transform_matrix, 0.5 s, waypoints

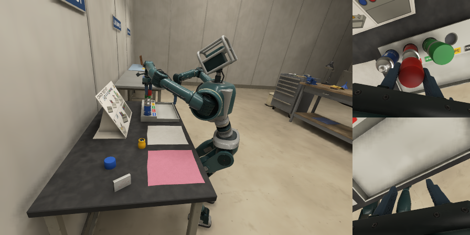R 369 -184 106, 1 1 -100, 26 -97 -1, 65. L 537 -8 197, 0 0 -100, -1 -100 0, 48. Base. Camera -63 1094 541, 28 -87 -40, -94 -34 8
right matrix: 0.966 0.259 0.008 0.369 0.259 -0.966 0.011 -0.184 0.011 -0.009 -1.000 0.106; gripper: 0.065
left matrix: 1.000 -0.011 -0.001 0.537 -0.011 -1.000 0.002 -0.008 -0.001 -0.002 -1.000 0.197; gripper: 0.048
base: 0.000 0.000 0.000

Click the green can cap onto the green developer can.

right matrix: 0.966 0.259 0.011 0.370 0.259 -0.966 0.013 -0.184 0.014 -0.010 -1.000 0.107
left matrix: 1.000 -0.012 -0.002 0.540 -0.012 -1.000 0.003 -0.005 -0.002 -0.003 -1.000 0.162; gripper: 0.042
